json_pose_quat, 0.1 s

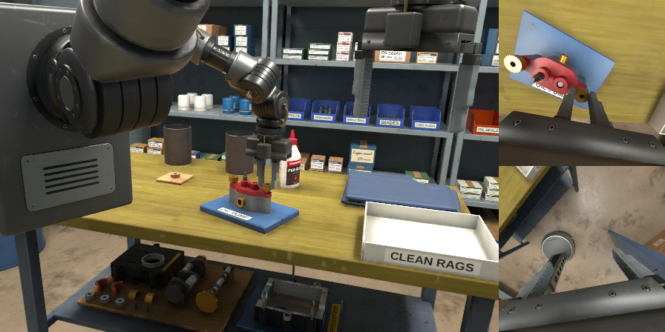R 329 -481 1348, 0 0 -100, 0 -100 0, 110. L 619 -3 1074, 0 0 -100, 35 -94 0, 26. Camera -160 -701 1422, 68 67 -28, 71 -71 3
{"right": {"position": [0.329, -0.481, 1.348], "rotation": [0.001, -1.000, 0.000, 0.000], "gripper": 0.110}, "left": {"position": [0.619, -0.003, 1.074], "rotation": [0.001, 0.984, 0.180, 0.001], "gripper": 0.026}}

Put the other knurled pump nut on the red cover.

{"left": {"rotation": [0.001, 0.985, 0.174, 0.001], "gripper": 0.000}}
